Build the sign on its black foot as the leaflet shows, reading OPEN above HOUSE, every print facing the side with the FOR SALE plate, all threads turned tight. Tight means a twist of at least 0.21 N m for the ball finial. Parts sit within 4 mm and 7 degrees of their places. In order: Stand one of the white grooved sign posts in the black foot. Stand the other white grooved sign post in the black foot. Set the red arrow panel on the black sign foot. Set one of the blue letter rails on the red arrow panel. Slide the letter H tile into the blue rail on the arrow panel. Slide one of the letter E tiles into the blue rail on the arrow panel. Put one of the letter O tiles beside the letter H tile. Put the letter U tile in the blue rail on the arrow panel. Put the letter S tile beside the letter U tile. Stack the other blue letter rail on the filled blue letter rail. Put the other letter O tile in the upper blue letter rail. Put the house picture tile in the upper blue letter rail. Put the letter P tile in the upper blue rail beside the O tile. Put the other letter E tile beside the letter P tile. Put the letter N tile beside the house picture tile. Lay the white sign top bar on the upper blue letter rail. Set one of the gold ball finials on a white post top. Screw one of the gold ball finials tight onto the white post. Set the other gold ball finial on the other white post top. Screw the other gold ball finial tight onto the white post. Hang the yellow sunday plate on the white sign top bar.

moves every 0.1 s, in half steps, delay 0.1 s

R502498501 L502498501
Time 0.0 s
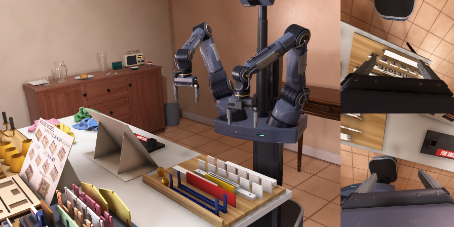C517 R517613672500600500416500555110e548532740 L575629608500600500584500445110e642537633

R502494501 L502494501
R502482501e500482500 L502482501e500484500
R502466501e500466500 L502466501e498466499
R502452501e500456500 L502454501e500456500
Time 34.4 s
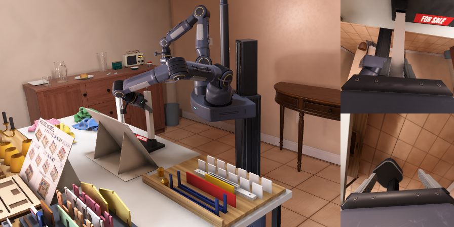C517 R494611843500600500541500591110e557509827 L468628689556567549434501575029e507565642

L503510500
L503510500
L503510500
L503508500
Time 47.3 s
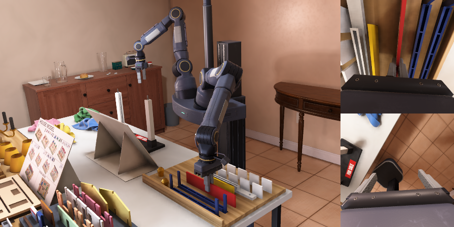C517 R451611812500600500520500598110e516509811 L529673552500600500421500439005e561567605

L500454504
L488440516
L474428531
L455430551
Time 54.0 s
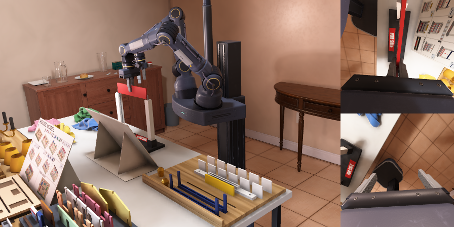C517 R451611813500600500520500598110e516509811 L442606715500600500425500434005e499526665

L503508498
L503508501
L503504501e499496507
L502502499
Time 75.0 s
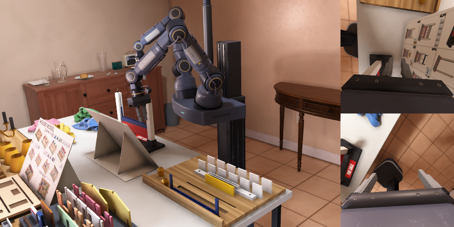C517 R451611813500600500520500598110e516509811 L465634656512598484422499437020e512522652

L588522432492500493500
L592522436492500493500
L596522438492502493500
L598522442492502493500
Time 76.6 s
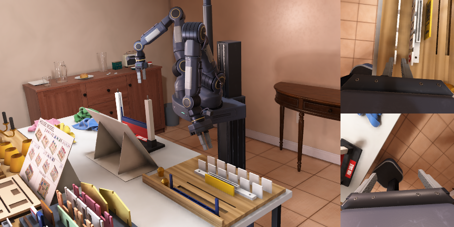C517 R451611812500600500520500598110e516509811 L537658612527590465421500439020e528527634

L513530495e553538440
L505522497e548532454
L500512500e528518477
Le510506494
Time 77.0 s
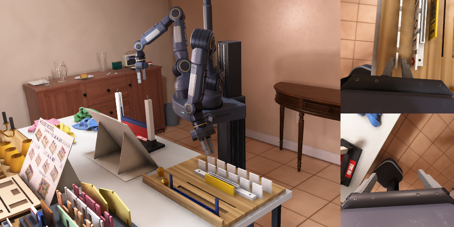C517 R451611812500600500520500598110e516509811 L539663611527590465421500439020e537533624

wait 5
L501500502
hold
hold
L501500502
L502508503e518514483
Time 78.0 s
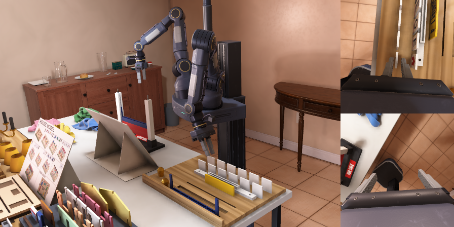C517 R451611812500600500520500598110e516509811 L539663611527590465421500439020e537534624

L501518506e539532467
L502530503e548550454
L500536500e545558454
L500534500499500503500e537552463
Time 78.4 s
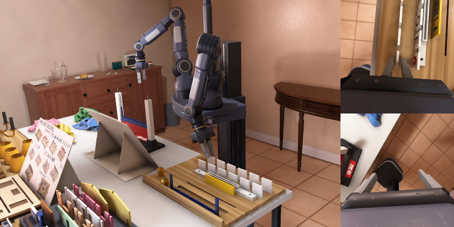C517 R451611812500600500520500598110e516509811 L539668612527590465421500439020e546543615

L500524500e524538477
L501512502e512520489
Le504506495
hold
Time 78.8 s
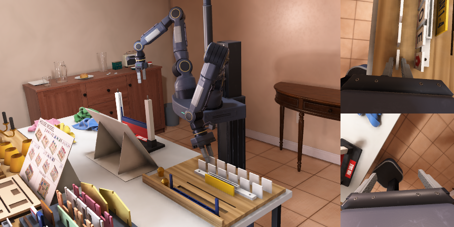C517 R451611812500600500520500598110e516509811 L539672611526590465421499439020e549549612

L501498502500500500480
hold
hold
hold
hold
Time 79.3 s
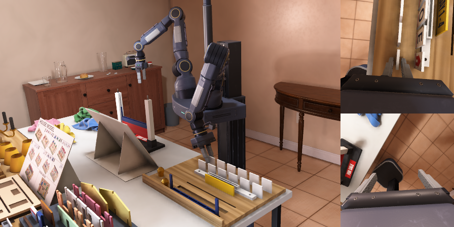C517 R451611812500600500520500598110e516509811 L539672612526590465421499439016e549548612

hold
hold
L502490499
L503480501
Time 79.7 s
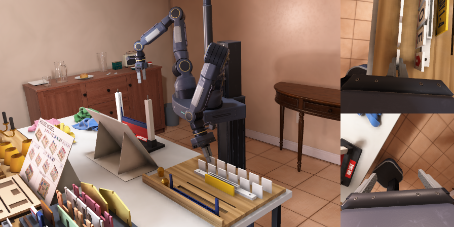C517 R451611812500600500520500598110e516509811 L539672612526590465421499439005e549548612

L501466502
L498456504
L485440511
L467428523
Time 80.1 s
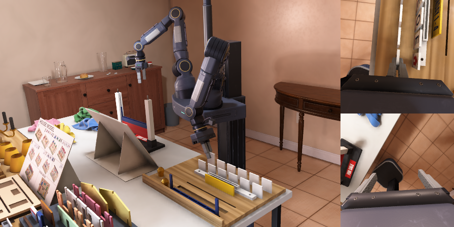C517 R451611812500600500520500598110e516509811 L538664612526590465421499439005e550538619

L445428536
L430436547
L421444552
L419448553502498499500e469486518
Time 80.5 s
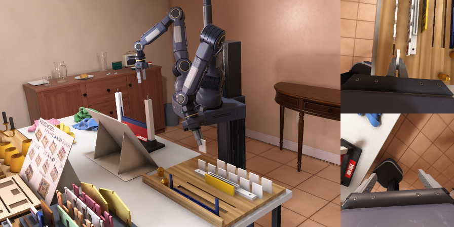C517 R451611813500600500520500598110e516509811 L525649620526590465421499439005e545528628

L418450554e467494512
L417448556e461496513
L417450556500498500500e456500511
L414450556e453504511
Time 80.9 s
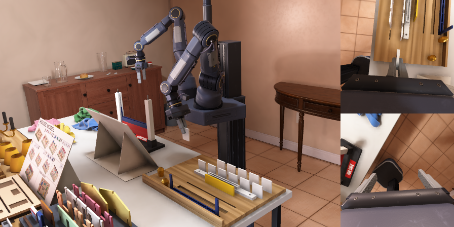C517 R451611812500600500520500598110e516509811 L507638632527590465421500438005e537527631

L416450555500498500500e450506510
L418450554
L418450554500498500500
L419450555
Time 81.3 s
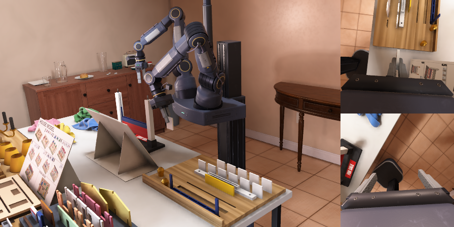C517 R451611812500600500520500598110e516509811 L488627644528590466422500437005e525528633

L418448558
L422450558500498500500e441516522
L425450559e440518525
L424450561e440506543
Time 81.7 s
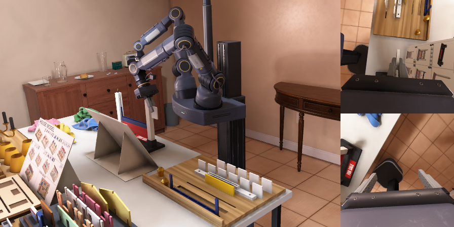C517 R451611813500600500520500598110e516509811 L471616657528590466423500436005e512531639

L427448567e444490568
L431448569499498503500e451488576
L440448576e455490579
L454450581500498500500e461488582
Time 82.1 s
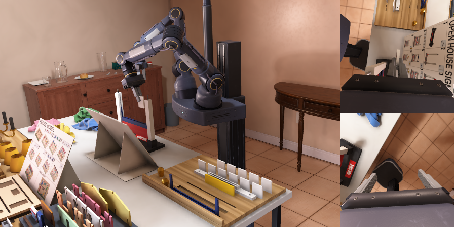C517 R451611813500600500520500598110e516509811 L455605672528590467424500435005e501529654

L486462589e478484575
L519480590
L539518577
L542554561501498502500
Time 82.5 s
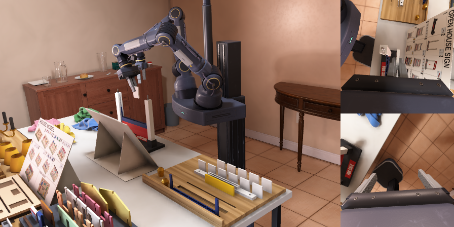C517 R451611813500600500520500598110e516509811 L453599691528590466424500435005e498526667

L528570537e484508521
L512570514e483508523
L505570504e483510523
L503566501e482512522
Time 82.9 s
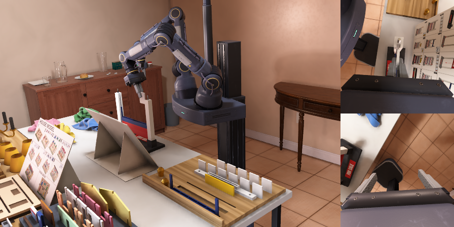C517 R451611813500600500520500598110e516509811 L458614698529590467425500434005e494528672

L503562498e481514520
L503560498e481514520
L502562499e479518524
L502558499e481518523
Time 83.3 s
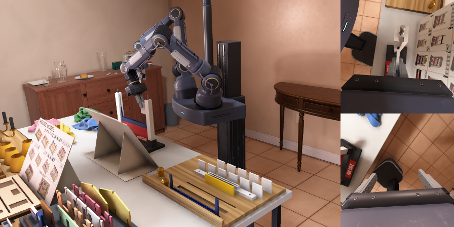C517 R451611813500600500520500598110e516509811 L458628698529590467425500434005e490532676

L502544499e485516518
L502528499e490510510
L503512498
L503504498
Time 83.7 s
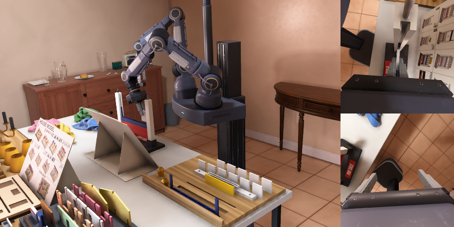C517 R451611813500600500520500598110e516509811 L458637698529590467425500434005e488534679

hold
hold
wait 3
L502498496
hold
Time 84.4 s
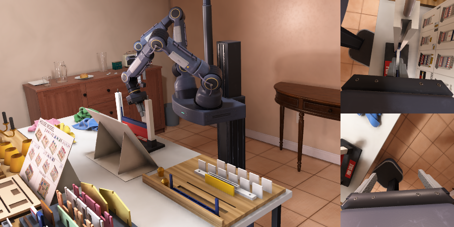C517 R451611813500600500520500598110e516509811 L458637698528590467425500434005e488534679

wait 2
L503500498
L504502495
L503504494
L503506494501500497500
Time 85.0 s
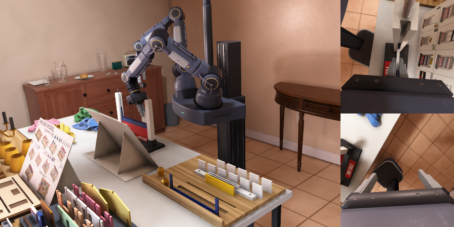C517 R451611813500600500520500598110e516509811 L458637697528590467425500434005e488534679

L504510495
L503510498
L503510498
L503510498
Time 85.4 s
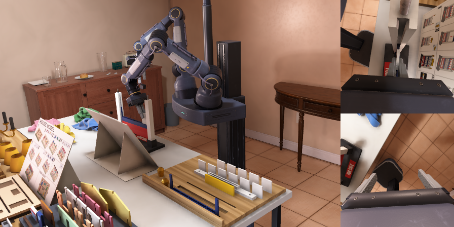C517 R451611813500600500520500598110e516509811 L458640697530590467425501434005e487535678

L502510499
L503510501
L503508501
L502506499
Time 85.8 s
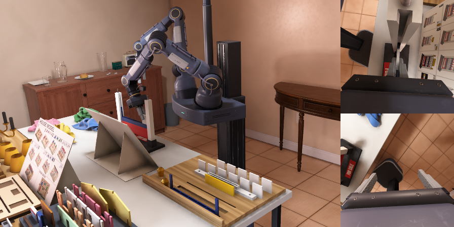C517 R451611813500600500520500598110e516509811 L458642697530590467425501434005e486537679

hold
hold
hold
L503500498501500502515
hold
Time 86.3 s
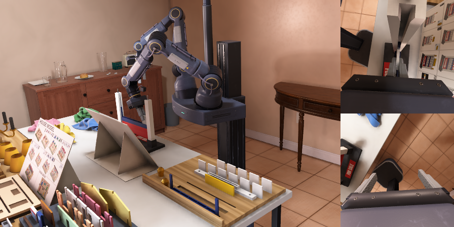C517 R451611813500600500520500598110e516509811 L458643697530590467425501434005e486537679

hold
hold
L502500499
hold
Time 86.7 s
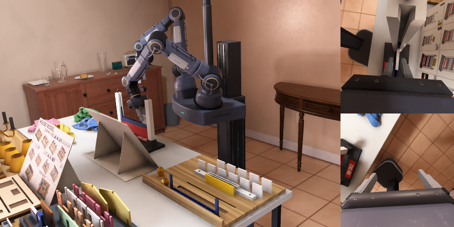C517 R451611813500600500520500598110e516509811 L458643696529590467425501434020e486537679

L502494499
L502484499
L503466501
L503446501
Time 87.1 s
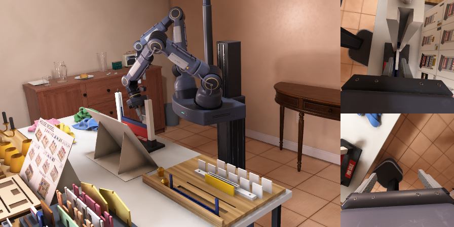C517 R451611813500600500520500598110e516509811 L458641696529590468425501434020e487535678

L492436486
L475440464
L457456441503500501500
L444478426505500504500
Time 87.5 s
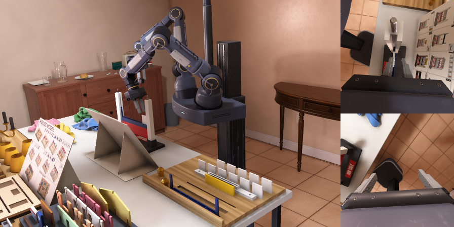C517 R451611813500600500520500598110e516509811 L454628692529590468424501435020e491531674

L444496414507502508500
L457506405510502510500
L487510404510502510500
L519516404510500510500
